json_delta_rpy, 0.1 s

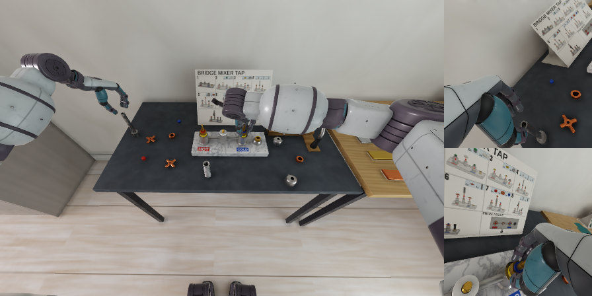R 722 -97 891, 0 2 -100, 73 -68 -1, 21, tips 21 35 152, 34 76 154, 9 77 154. L 784 502 976, 0 0 -100, -93 36 0, 34, tips 21 -31 153, 34 -85 155, 9 -85 154. Base. Head 1 52. Camera 203 1 1408, 62 1 -78, 2 -100 0

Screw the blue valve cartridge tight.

{"right": {"rotation": {"roll": 0.0, "pitch": -0.2, "yaw": -10.9}, "grip": 0.05, "thumb": {"thumb_x": -0.2, "thumb_y": -0.6, "thumb_z": 0.9}}}
